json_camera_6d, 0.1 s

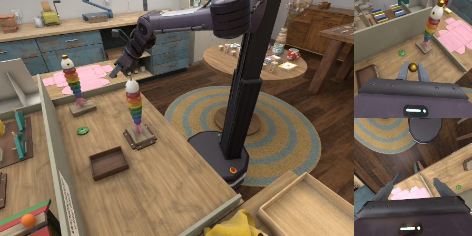R -173 -612 1075, -1 79 62, 12 61 -78, 110. L -267 -188 823, -71 52 47, 7 -61 79, 24. Camera 626, 0 -79 -61
{"right": {"position": [-0.173, -0.612, 1.075], "rotation": [0.992, -0.070, 0.103, 0.124, 0.614, -0.780], "gripper": 0.110}, "left": {"position": [-0.267, -0.188, 0.823], "rotation": [-0.701, -0.590, -0.402, 0.067, -0.615, 0.786], "gripper": 0.024}}

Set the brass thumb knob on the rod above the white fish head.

{"right": {"position": [-0.173, -0.613, 1.075], "rotation": [0.992, -0.070, 0.102, 0.123, 0.615, -0.779], "gripper": 0.110}, "left": {"position": [-0.239, -0.203, 0.781], "rotation": [-0.696, -0.620, -0.363, 0.129, -0.605, 0.786], "gripper": 0.018}}
